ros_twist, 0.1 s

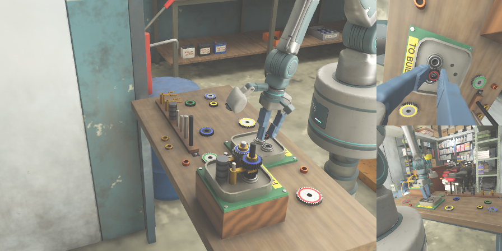R 459 231 870, 15 3 -99, 96 23 16, 23. Base. Camera 846 1301 1567, -11 -85 -51, -99 13 0

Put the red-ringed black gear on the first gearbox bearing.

twist: {linear: {x: -0.001, y: -0.002, z: -0.004}, angular: {x: 0.00, y: 0.00, z: 0.00}}
gripper: {position: 0.013}
cmd_vel: {linear: {x: 0.000, y: 0.000}, angular: {z: 0.00}}
